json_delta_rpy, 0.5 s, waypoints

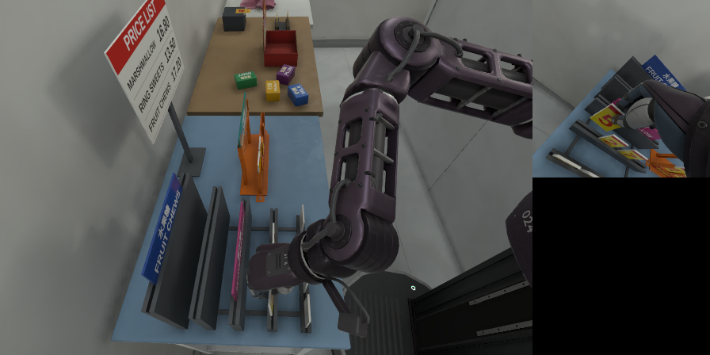R 504 123 1037, 0 0 -100, 99 15 0, 0, tips 13 33 105, 20 46 105, 5 45 106, -8 34 50, -18 34 45. Base. Camera 480 228 1482, 13 -59 -80, -98 -19 -2

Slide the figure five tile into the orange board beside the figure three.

{"arm": {"position": {"x": 21.3, "y": -110.4, "z": 37.3}, "rotation": {"roll": 0.1, "pitch": -0.5, "yaw": 0.1}, "thumb": {"thumb_x": 0.9, "thumb_y": 9.4, "thumb_z": -3.2}, "index": {"index_x": -0.7, "index_y": -3.4, "index_z": -1.4}, "middle": {"middle_x": 0.1, "middle_y": -4.9, "middle_z": -3.0}, "ring": {"ring_x": 0.0, "ring_y": 0.9, "ring_z": -1.6}, "little": {"little_x": 0.6, "little_y": 0.1, "little_z": -0.1}}, "base": {"forward": 0.0, "left": -0.2, "turn_left": 0.0}}
